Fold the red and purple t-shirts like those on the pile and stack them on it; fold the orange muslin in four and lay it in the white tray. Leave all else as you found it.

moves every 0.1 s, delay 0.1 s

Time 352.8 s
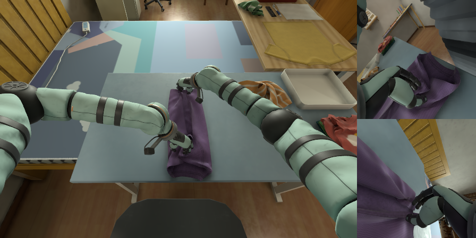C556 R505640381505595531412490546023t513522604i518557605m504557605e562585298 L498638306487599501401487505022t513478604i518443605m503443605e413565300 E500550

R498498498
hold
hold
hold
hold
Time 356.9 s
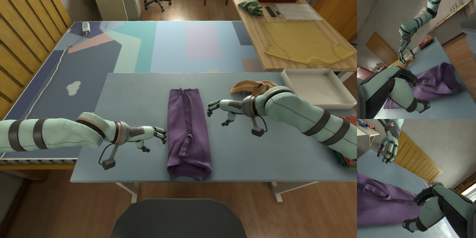C556 R533618324474597502423478559046t512510604i518568605m504569605e620582262 L481621301528596497416523451046t513490604i518432605m503431605e380569272 E500550

R498503466496505503500 L507504490496492499500
R498506466495505503500e505508476 L507506490496491499500
R497509466495505502500e502512475 L508507490496491499500
R495512467496505502500 L508508490496491498500
R494514468496505502500 L508510489497491498500
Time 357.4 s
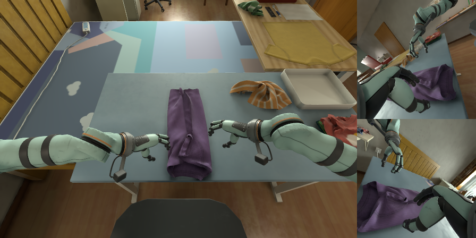C556 R532622305469595497430479569046t512510604i518568605m504569605e623588248 L485624297531595494426520436046t513490604i518432605m503431605e383582268 E500550

R495513470496504502500 L508510490497492499500
R495512474496503502500 L507508491497493499500
R496509481497503501500 L505506493498495500500
R497506487 L503504495499497500500
R499503493499501500500 L502501497
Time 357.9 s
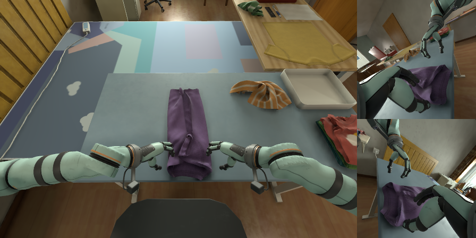C556 R530629292466594494436482575046t512510604i518568605m504569605e621593237 L489629292534594493435518426046t513490604i518432605m503431605e386592263 E500550

hold
L500499500500500500500
hold
hold
hold
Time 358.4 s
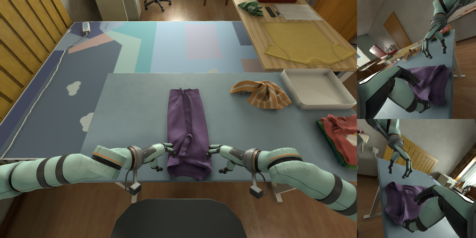C556 R530630291466594493437482575046t512510604i518568605m504569605e621593237 L490630292534594493436518426046t513490604i518432605m503431605e387593263 E500550

R499499499
hold
hold
R500499500
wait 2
R499501499 L500501499
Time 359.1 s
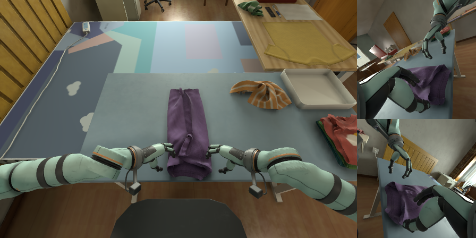C556 R530630291466594493436482575046t512510604i518568605m504569605e621594237 L489630292534594493436518426046t513490604i518432605m503431605e387593263 E500550

R499504498 L500504499
R499506498500501500500 L501507499
R499509498500502500500 L501509499
R499512498500502500500 L502511499
R499513498499502500500 L502513500
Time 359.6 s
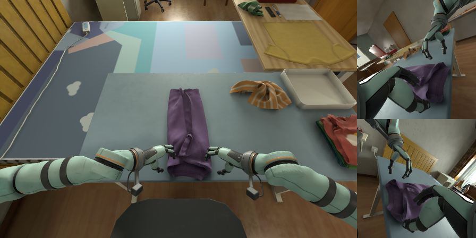C556 R529635291465594494438482577046t512510604i518568605m504569605e619596234 L490635292534594493436518426046t513490604i518432605m503431605e388595261 E500550

R499513498499502500500 L502513500
R499513498499502500500 L502513500
R499512498500502500500 L502512500
R499510498500502499500 L501510500
R500508499 L501507499
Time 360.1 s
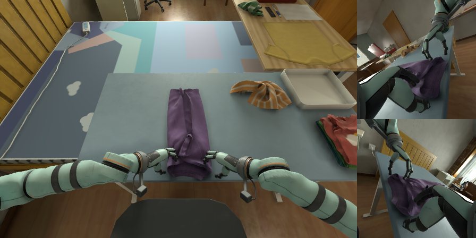C556 R529642290466594494441484579046t512510604i518568605m504569605e616600231 L491642293534594493436518426046t513490604i518432605m503431605e390598259 E500550

R500505499 L501504499
L500502500
hold
hold
Rt500506500i500495500m500495500 Lt500494500i500505500m500505500
R499500499
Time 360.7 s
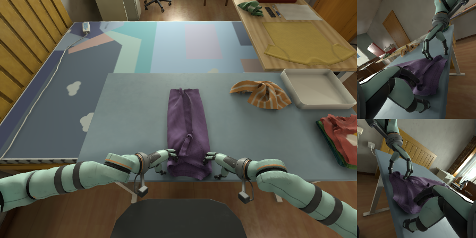C556 R529644290466594494441484579044t512511604i518567605m504568605e616601231 L491643293534594493436518426044t513489604i518432605m503432605e390599259 E500550

Rm500495500 Li500505500m500505500
Rt500504500i500496500m500495500 Lt500495500i500505500m500505500
Rt500504500i500496500m500495500 L500499499i500505500m500505500
R500499500t500504500i500496500m500495500 Lt500496500i500505500m500505500
Rt500504500i500496500m500495500 Lt500496500i500506500m500505500
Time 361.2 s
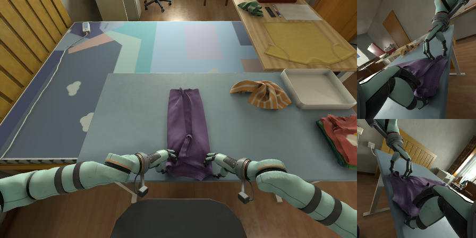C556 R529644290466594494441484579030t513517604i518560605m504560605e616601231 L491644293534594493436518426029t513482605i518441605m504439605e390599259 E500550

Rt500504500i500496500m500495500 Lt500496500i500506500m500505500
Rt500504500i500496500m500495500 Lt500496500i500506500m500505500
Rt500504500i500496500m500495500 Lt499496500i500506500m500506500
Rt500504500i500496500m500495500 Lt499496500i500506500m500506500
Rt499504500i500496500m500495500 Lt500496500i500506500m500506500
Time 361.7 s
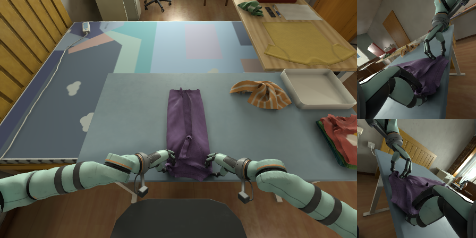C556 R529644290466594494441484579019t513523605i518555605m504554605e616601231 L491643293534594493436518426017t513476605i518449606m504444606e390599259 E500550

Rt499504500i500496500m500495500 Lt500495500i500506500m500507499
Rt500505500i500496500m500494500 Lt500495500i500506500m500507499
Rt500505500i500496500m500494500 Lt500495500i500507499m500507499
Rt500505500i500495500m500494500 Lt500494499i500507498m500506499
Rt500505500i500495500m500494499 Lt500494499i500507498m500502499
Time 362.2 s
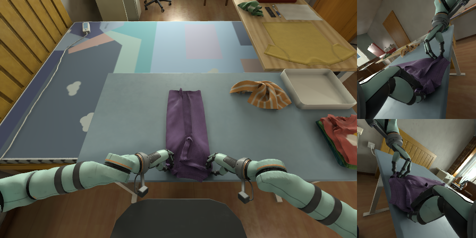C556 R529644290466594494441484579007t513529605i518549605m504547606e616601231 L492643293534594493436518426006t513472605i518456606m504450606e390599259 E500550

Rt500505500i500495500m500493499 Lt500493499
Rt500506500i500495500m500493499 Lt501493498i499504499m500503499
Rt500507499i500494499m500494499 Lt502482493i498512495m500508497
Rt500508499i500493498m500499499 Lt503472487i497519491m500512496
Rt500504499i500492498 Lt504469485i497521489m500512495
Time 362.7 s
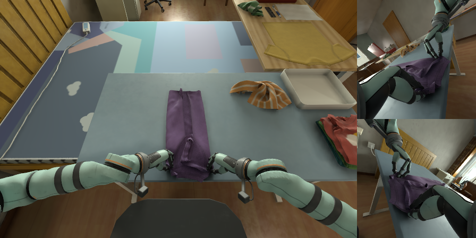C556 R529644290466594494441484579001t513531606i518546606m504543606e616601231 L492643293534594493436518426002t513470605i519457606m503454605e390599259 E500550

Rt501516494i499490496m500494497
Rt502526489i498483493m501490496
Rt504534482i497479489m501487494 Li497522489
Ri498478489
Lm502509496
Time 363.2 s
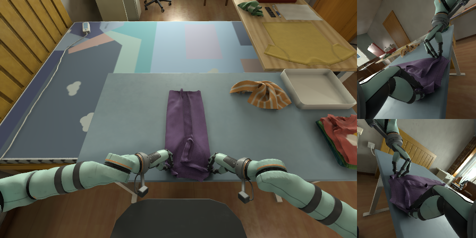C556 R529644290466594494441484579000t513532605i517544606m504542606e616601231 L492643293534594493436518426001t512469605i518457606m502455604e390599259 E500550

Lt504469484i497522488
Rt504533483 L500501500
R500501499
hold
R500501499i498478489
L501501499
R500502500
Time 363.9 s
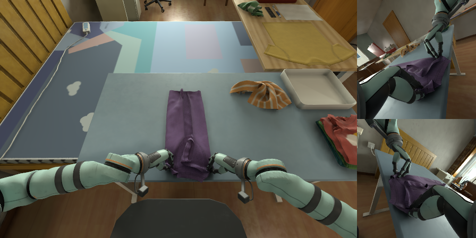C556 R528644291466594494441484579000t513532605i518544606m503541606e616601231 L492644293534594493436518426000t513469605i518456606m505456605e391599259 E500550

hold
R500501499
L501502499
R500501499
R500502499
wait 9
R500498499 L501499500499500500500
R500494499499500500500 L501495500
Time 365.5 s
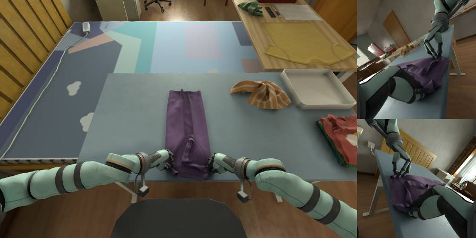C556 R528644291466594494441484579000t513533605i518544606m503538604e616601231 L492644293534594493436518426000t513469605i518456606m505456604e391599260 E500550

R499489500498500500500 L501489500499500501500
R499484501498500499500 L501484501498500501500
R499480502498500499500 L501480501498500501500
R499478503498499499500 L500478502498501501500e499486517
R499478504497499499500 L500478504497501502500
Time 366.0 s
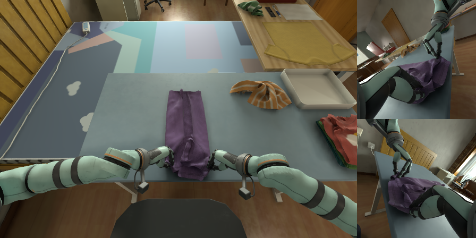C556 R528637291467594491441487580000t513536604i519545606m504534602e617599236 L492636294533594490435515425000t513469605i518456606m505456605e390595265 E500550

R499478505497499498500 L500479505496501502500
R499479507497499498500 L501479507497501502500
R498480509497498498500e500493523 L501479508497501502500
R499482509497498498500 L500481508497501502500
R499484508497499499500 L500484508497500502500
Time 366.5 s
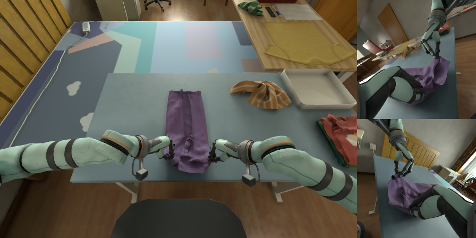C556 R527626295471594484438494578000t513536604i519545606m504534602e618594248 L492626298529594484433508426000t513469605i518456606m505456605e391586275 E500550

R499488507498500499500 L500488507498500501500
R500491505499500499500 L500491505
R500494502 L500495502499500500500
hold
Li497523488
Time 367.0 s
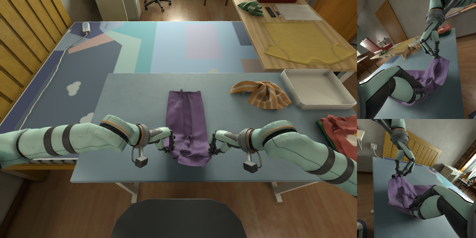C556 R527621298472594482438497578000t513536604i519545606m504534602e618592253 L492621300527594481433504426000t513469605i518457606m505456605e391583278 E500550

hold
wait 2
R499495500499499500500 L499495499
R499490500498499500500 L499490499498501501500
R499485501497499500500 L500484501497501501500
R500480502496499499500 L501480502496500501500
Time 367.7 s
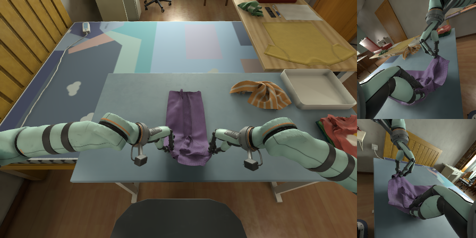C556 R527619298473594479437499578000t512536604i519545606m504534602e619589256 L492619300527594479433502426000t513469605i518457606m505456605e391579281 E500550

R500476502495499499500 L500476502495501501500
R499473502495498500500 L500473502494501501500
R499472503494498500500 L500472502494501501500
R500473503493499499500 L500472503493501501500
R500475503494499499500 L500474503494501501500
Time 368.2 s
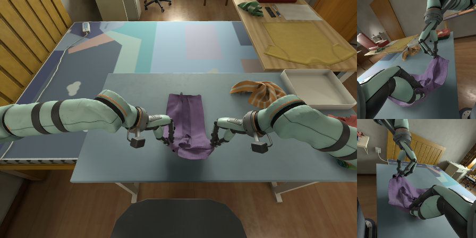C556 R527606300475592470435507576000t512536604i519545606m504534602e620578267 L492606302525592469432494427000t513469605i518457606m505456605e392567287 E500550

R499478502495499499500 L500478502495501500500
R499483501496499500500e497491511 L500483501495501500500
R500488501497499500500 L500488500
R500493500498500500500 L500493500
hold
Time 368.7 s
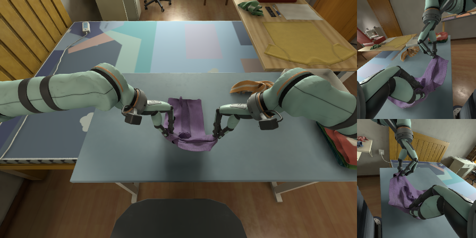C556 R527596301476589462434514574000t512536604i519545606m504534602e619572272 L492596303524589462431488429000t513469605i518457606m505456605e393560290 E500550

L499499499499500500500
L499499498
hold
hold
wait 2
R499501503 L500501503
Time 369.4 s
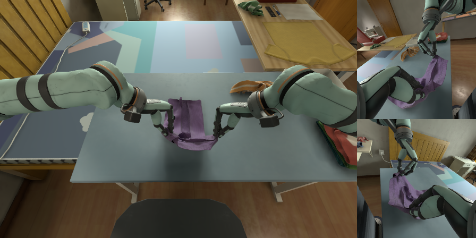C556 R527596301476589462434514574000t512536604i519545606m504534602e619572272 L492596303524589461431487429000t513469605i518457606m505456605e393560289 E500550

R499504507499500500500 L500504507499500501500
R499506512497499499500 L499507512497501501500
R498508516496499499500 L498508516497501501500
R498510521496500499500 L498510520497500501500
R498510523496500499500 L498510523496500501500
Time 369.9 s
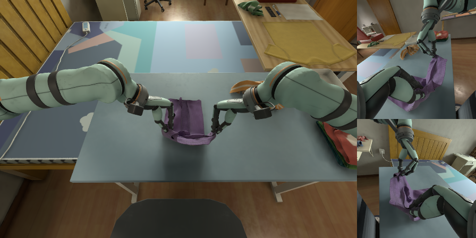C556 R526600307477587457434518572000t512536604i519545606m504534602e615574276 L492600309522588457431483430000t513469605i518457606m505456605e395562291 E500550

R498509524496499499500 L498509524496501500500
R498508526497499500500 L498508524496501500500
R498506526497500500500 L498507525497500501500
R498505526497500499500e482505515 L499505526497500501500
R498505526497500499500 L499505526497500501500
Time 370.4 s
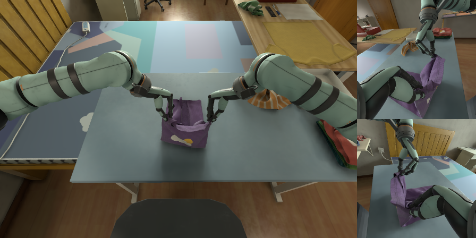C556 R526605322479584450433525570000t512536604i519545606m504534602e607576284 L491605323521584450430477433000t513469605i518457606m505456605e401565294 E500550

R498506526498500499500 L498506525497500501500
R498508524498500499500 L498508523497500501500
R498510523498500500500 L499510522498500500500
R499513522499500500500 L499513521499500500500
R499516521499500500500 L499516521499500500500
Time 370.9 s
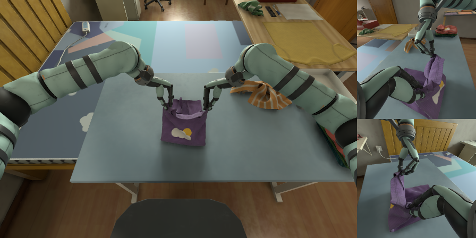C556 R524610335480581445432529568000t512536604i519545606m504534602e598578290 L490610336520581444430472435000t513469605i518457606m505456605e410567298 E500550

R499518520499500500500 L499518520499500500500
R499519519499500499500 L499520518499500501500
R499520517499500499500 L499520516499500500500
R499521515499500500500 L499520515499500500500
R499521513 L500521513
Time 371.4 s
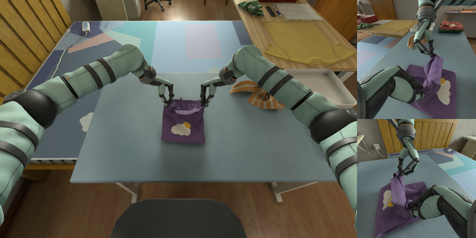C556 R524622346480579441432532566000t512537604i519545606m504534602e586580295 L490622347519579441429470436000t513469605i518457606m505456605e421573300 E500550

R499522511 L500522511500500501500
R500521509500501499500 L499521508
R500519507 L500519506500500500500
R499514504 L500514504
R499509502 L500509502
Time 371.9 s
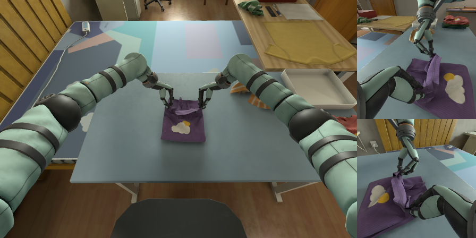C556 R524634352480578440432533566000t512537604i519545606m504534602e577583297 L490633352519577440429469437000t513469605i518457606m505456605e432577301 E500550

R500503500500500500500 L499504500
R500499499
L500498498
hold
hold
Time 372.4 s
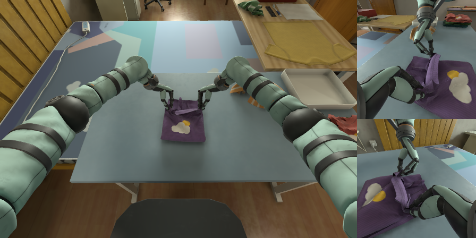C556 R524635353480578440432533566000t512537604i519545606m504534602e576583297 L489636353519578440429469437000t513469605i518457606m505456605e434577301 E500550

hold
L499498497
hold
hold
hold
R500499501502500500500 L500498500501500500500
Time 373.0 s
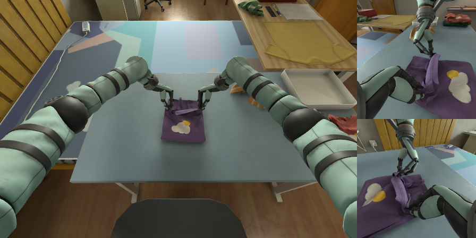C556 R524635353480578440432533566000t512537604i519545606m504534602e576583297 L489636353519578440429469437000t513469605i518457606m505456605e433577301 E500550

R500499503503500500500 L500498503503500500500
R500499504503500500500 L501498504503499500500
R500498504503500500500 L501498503503499500500
R501498504503501500500 L500499503503500500500
R501499503503501499500 L500499503503500500500
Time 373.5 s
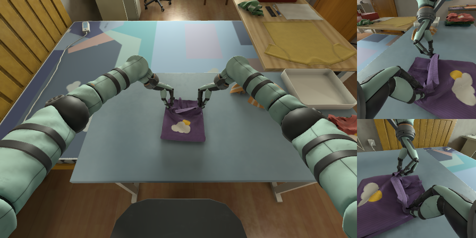C556 R524636356480581445433530568000t512537604i519545606m504534602e575583298 L490636356519581444430472435000t513469605i518457606m505456605e434577301 E500550

R500499501
R500498500501500500500 L500498499
R500498499
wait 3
R500498498
hold
R500498498
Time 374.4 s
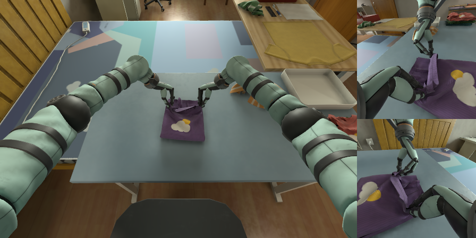C556 R524636357480582446433529568000t512537604i519545606m504534602e575583298 L490636357520582445430473434000t513469605i518457606m505456605e434577301 E500550

hold
hold
R500498500503500500500t504525487i497480491m500498499 L500498500503500500500t503472487i497520490m499506496
R499497502505500500500t502510495i498492496m500508502 L500497502505500500500t502486494i499506497m499499499
R499497503505501500500t501492500i499508500m499515503 L500497502505499500500t500502499i500492499m499490500
R499498503505501500500t501485500i499511499m499518503 L501498503505499500500t500509500i499487500m499488501
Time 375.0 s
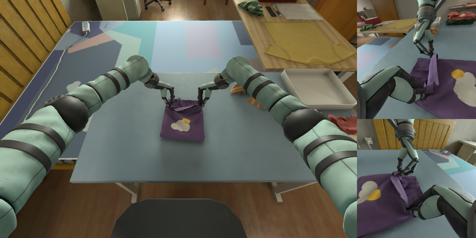C556 R524636358480585451433525570000t512536604i518547606m503539603e577583297 L490636358520584450430477433002t513469604i518455606m504453605e432577301 E500550

R499498504505501500500t501483501i500514500m499517503 L501498504506499501500t500511500i499486499m499489500
R500498504505501500500t500488501i500508499m501511501 L502498504506499500500i499490500
R499497505506501500500t500496500i500502499 L501498504505499500500t500504500i500497500m500498500
R498498505506501499500 L502498505505498500500t500501500
R498498505505501499500i500499500 L502498505505498500500
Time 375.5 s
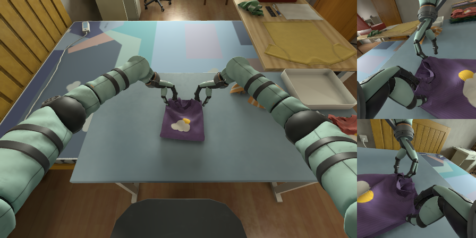C556 R523636361480589460435518573023t513522604i518557605m504557606e578584296 L491636362520589459432483429024t513479604i517442605m503443605e431577301 E500550

R498498505505501500500 L502498505505499501500t500499500i500501500m500501500
R498498506505501500500 L502497505505499501500
R498498506505501500500 L502498506506498500500
R497498506506501500500 L502498506506498500500
R497498506506501500500 L502498505505499500500
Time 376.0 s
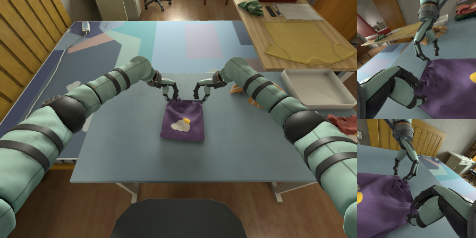C556 R522636366479593469436511576023t513522604i518557605m504557606e577584296 L492636366520593469434489426022t513478604i518443605m503443605e432577301 E500550

R498498506505501500500 L502498505505499500500
R499498506505501500500 L501498506505498500500
R499498506506501499500 L501498506505498500500
R498498505506501499500 L501498506506499500500
R498499505505501500500 L501498506506499500500
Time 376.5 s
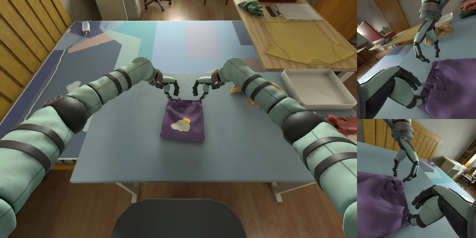C556 R521636370479596479437504578023t513522604i518557605m504557606e576585296 L493636370521595478436496424022t513478604i518443605m503443605e433577301 E500550

R498499506505501500500 L501498505505499500500
R499498507505501500500 L501498506505499500500
R499498507506501500500 L502499506505498500500
R499498506506501500500 L502499506506498500500
R499499506505501500500 L501498506506499500500
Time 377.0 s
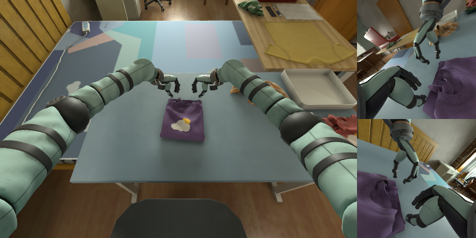C556 R521636375479597489439496579023t513522604i518557605m504557606e575585296 L494636375521597488438504422022t513478604i518443605m503443605e434578301 E500550

R499499506505501500500 L501498506505499500500
R498498506505501500500 L500499505505499501500
L500498502
R500498500502500500500
hold
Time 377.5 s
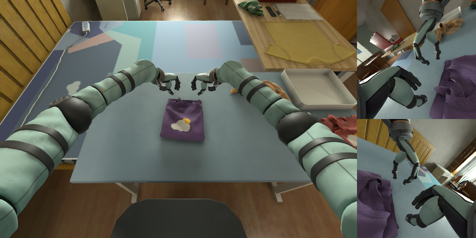C556 R520636378479598495439491579023t513522604i518557605m504557606e574586296 L494636378520598494438508422022t513478604i518443605m503443605e435578301 E500550

R500498498 L500498498
hold
Rt500497500i500503500m500503500 Lt500503500i500497500m500497500
R501495497500498500500t500493500i500507500m500507500 L498495497501502499500t500507500i500493500m500493500
R503492496501496501500 L496492496502504498500
R505488493502494502500 L495489495503507498500
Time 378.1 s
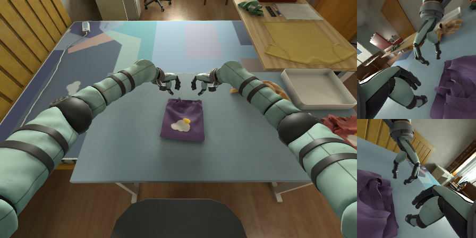C556 R521635378479598495438490578030t513518604i518561605m504561606e575586296 L494635378521598495437510423030t513482604i518439606m503439605e433578301 E500550

R506486491503492503500 L494486493503510497500
R508485489504490503500 L492484491503512496500
R508487488504488504500 L492486489504513496500e488500497
R506490487504487504500 L492490488505514496500
R504494486504487504500 L493494488505514496500
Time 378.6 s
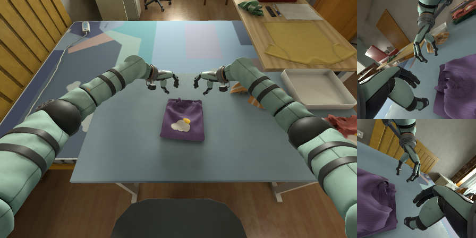C556 R524629373474596498426481564036t513515604i518564605m504564606e582587293 L491629374526597497423519439036t513485604i518436605m503437605e426579299 E500550

R503497486505488504500 L493498487504513496500
R502499485505488504500 L494498486505513496500
R502500484505487504500 L495499485506514496500
R502500482505487504500 L495500484505514496500
R501500482505487504500 L495500483505513496500
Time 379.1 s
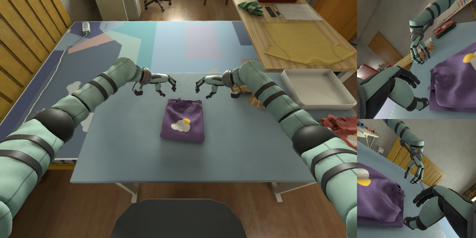C556 R526629365467594500415470543036t513515604i518564605m504564606e585592288 L488629368532595499412530463036t513485604i518436605m503437605e422584295 E500550

R502501482505487504500 L495501482505513496500
R501502481505487503500 L495502481506514496500
R501503480505488503500 L496503481506513496500
R501504481505489504500 L497503482504512496500
R500504484504490503500 L498503484504511497500
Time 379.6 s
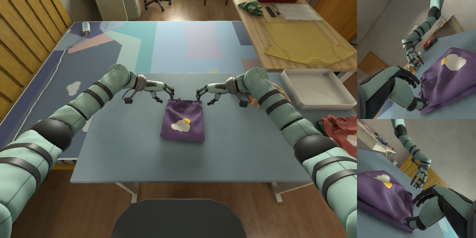C556 R526631356461592501410461518036t513515604i518564605m504564606e587596284 L486631358539592501409539489036t513485604i518436605m503437605e419590291 E500550

R500503487503492502500 L498503487503508498500
R500501490502495502500 L499502490502505498500
L499501494501503499500
R500499498500499500500
R500499499
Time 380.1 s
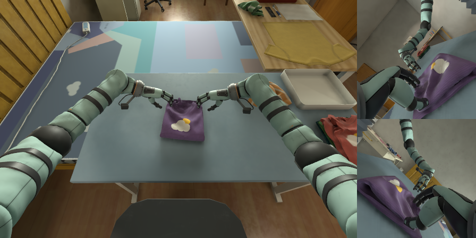C556 R526632351457590501410457507036t513515604i518564605m504564606e587598283 L485632353542591500409542501036t513485604i518436605m503437605e419591290 E500550

hold
hold
R499500499 L500500499
R499503499 L500503499
R499506499 L501506499
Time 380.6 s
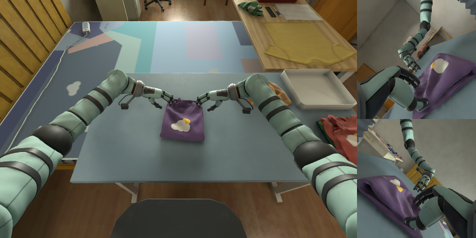C556 R526633351457590500410457507036t513515604i518564605m504564606e586598283 L485633354542591500409542501036t513485604i518436605m503437605e420592290 E500550

R499508499 L501508498
R498510499 L500510498
R498512498 L500511499
R498511498 L500511499
R498509499 L501509499
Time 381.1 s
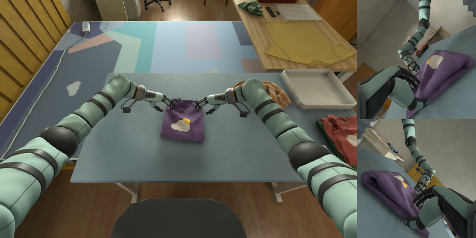C556 R525640351457590500410457507036t513515604i518564605m504564606e583599282 L485640354543590500410543501036t513485604i518436605m503437605e423593290 E500550

R498506499 L500506499
R499504499 L500503498
L500501498
hold
hold
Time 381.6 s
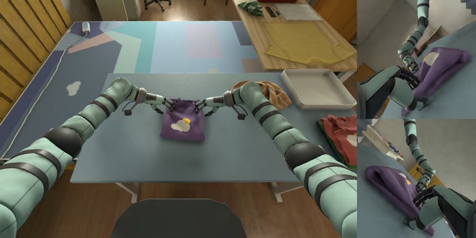C556 R525642351457590500410457507036t513515604i518564605m504564606e582600283 L486642354542591500409542501036t513485604i518436605m503437605e425594290 E500550

R499499499t500503500i500497500m500496499 L501499499t500497500i500503500m500503500
R498500499t500505500i500495500m500494499 L502500499t500495500i500506500m500505500
R498500499m500495500 L502500499
R498500499t500504500i500495500m500496500 L502500499t500496500i500506500m500505500
R497500499t500503500i500495500m500496500 L502500499t500497500i500506500m500505500
R497500499t499503500i500495500m500495500 L502500498t500497500i500506500m500505500
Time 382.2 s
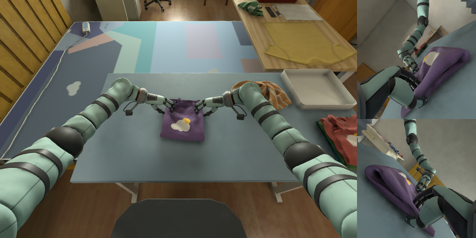C556 R524643351457590500410458507025t513520604i518558605m504558605e581600283 L487643354542591500409542501024t513479604i518443606m503442605e426594290 E500550

R497500499t499503500i500495500m500495500 L502500498t500497500i500506500m500505500
R497500499t499503500i500495500m500495500 L502500498t500497500i500506499m500505500
Rt500503500i500495500m500495500 L502500499t500497500i500507499m500505500
R498499499t500503500i500495500m500495500 L502499499t500497500m500505500
R498498499t500503500i500494500m500495500 L502498499t500497500i500505500m500505500
